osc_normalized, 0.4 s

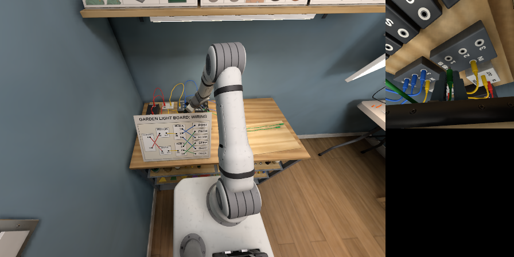R 647 145 99, 29 45 -84, -84 55 0, 10. Base. Camera -3 145 772, 59 -4 -80, -7 -100 0

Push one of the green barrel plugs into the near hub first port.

[0.001, -0.006, -0.052, 0.000, 0.000, 0.000, 1.00, 0.000, 0.000, 0.000]
